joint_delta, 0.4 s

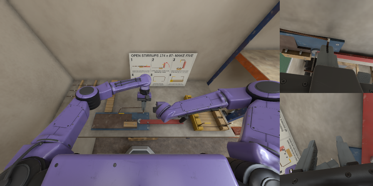R joints 99 44 57 137 -113 -88 42, 406 -126 94, 52 -2 -86, -86 0 -52, 42. L joints 76 3 83 62 -35 -115 94, 426 -27 53, -52 4 -85, -5 -100 -1, 3. Torso joints 827. Base. Head 0 55. Camera 123 0 682, 57 0 -82, 0 -100 0

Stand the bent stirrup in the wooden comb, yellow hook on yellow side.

R435307525448457312729500 L503450498366590418485497 T497 B500500500 E500499
